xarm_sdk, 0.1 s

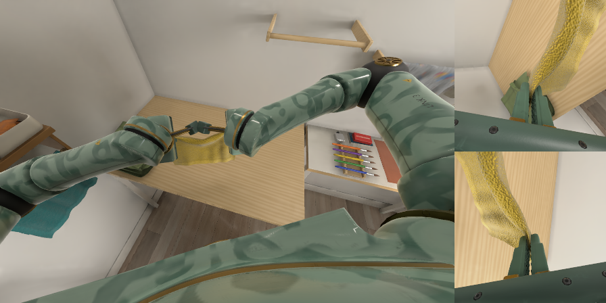R 428 -114 1101, 69 -6 -72, 72 -7 69, 5. L 450 71 1099, 68 -6 -73, -72 7 -68, 6. Base. Head -14 54. Camera 108 -18 1458, 56 -14 -81, -25 -97 0
right.set_servo_cartesian([427.8, -114.2, 1101.1, 136.2, -0.3, 84.5])
right.set_gripper_position(39)
left.set_servo_cartesian([450.0, 70.7, 1098.6, -136.8, 0.6, -95.3])
left.set_gripper_position(47)
base.move(0.0, 0.0, 0.0)
head.move(-14.3, 54.4)

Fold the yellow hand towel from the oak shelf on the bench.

right.set_servo_cartesian([427.8, -114.2, 1101.1, 136.3, -0.4, 84.4])
right.set_gripper_position(0)
left.set_servo_cartesian([449.9, 70.6, 1098.7, -136.8, 0.7, -95.3])
left.set_gripper_position(50)
head.move(-14.2, 54.3)
